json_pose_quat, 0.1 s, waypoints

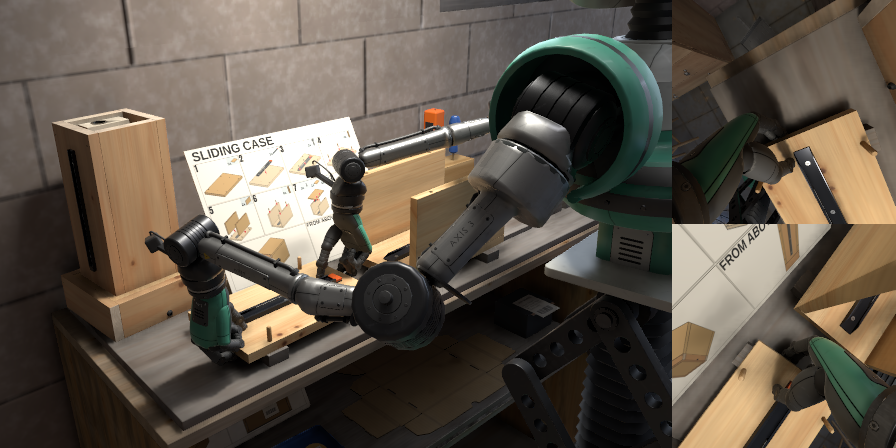R 495 170 875, 3 65 -76, -3 -76 -66, 31, tips 15 30 124, 24 78 125, 7 75 125, -10 41 62, -22 40 56. L 453 418 875, 12 -76 -64, 10 -63 77, 20, tips 15 -34 124, 24 -70 125, 7 -68 125, -9 -40 60, -21 -40 54. Base. Camera -333 945 1454, 66 -64 -38, -70 -71 -3
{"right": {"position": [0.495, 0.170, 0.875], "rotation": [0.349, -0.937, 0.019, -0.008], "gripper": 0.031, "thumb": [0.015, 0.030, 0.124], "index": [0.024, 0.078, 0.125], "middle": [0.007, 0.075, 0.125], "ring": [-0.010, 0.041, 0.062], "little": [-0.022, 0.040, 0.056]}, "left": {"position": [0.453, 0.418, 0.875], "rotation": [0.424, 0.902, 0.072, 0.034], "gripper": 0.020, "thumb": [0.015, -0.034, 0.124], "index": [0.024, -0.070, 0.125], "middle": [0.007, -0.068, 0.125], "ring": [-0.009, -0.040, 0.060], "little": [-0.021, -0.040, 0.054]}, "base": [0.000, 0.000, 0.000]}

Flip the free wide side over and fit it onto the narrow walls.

{"right": {"position": [0.495, 0.170, 0.877], "rotation": [0.348, -0.937, 0.019, -0.008], "gripper": 0.016, "thumb": [0.015, 0.034, 0.123], "index": [0.024, 0.077, 0.125], "middle": [0.007, 0.071, 0.124], "little": [-0.021, 0.039, 0.056]}, "left": {"position": [0.453, 0.417, 0.878], "rotation": [0.424, 0.902, 0.072, 0.032], "gripper": 0.004, "thumb": [0.017, -0.053, 0.117], "index": [0.023, -0.060, 0.123], "middle": [0.006, -0.057, 0.121], "ring": [-0.010, -0.040, 0.059], "little": [-0.021, -0.041, 0.052]}}
